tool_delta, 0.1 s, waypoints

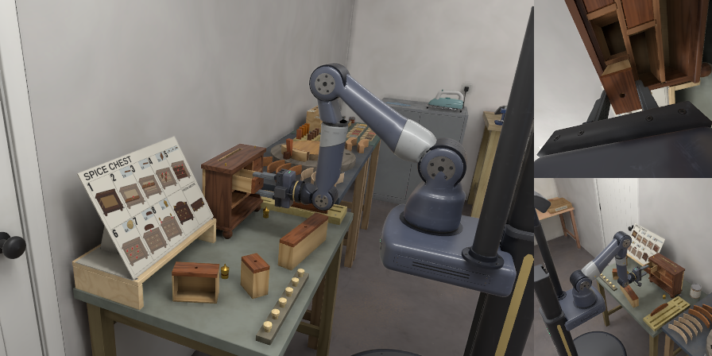R -7 486 1263, -93 0 38, 0 100 1, 46. Base. Camera 685, 2 35 94, 100 -5 0

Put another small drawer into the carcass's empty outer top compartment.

R500500540499499501489 B500501500
